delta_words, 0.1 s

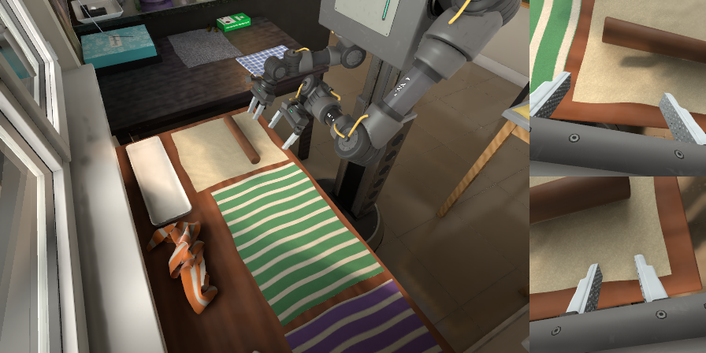R -57 775 1020, -45 87 -22, -45 0 89, 42. L 44 726 825, -55 81 -18, -40 -6 92, 110. Camera 1606, -1 76 65, 100 1 0

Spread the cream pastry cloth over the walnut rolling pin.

R right 0 L right 15 down 5 away 5 tipnear 1 ccw 2 tipright 3
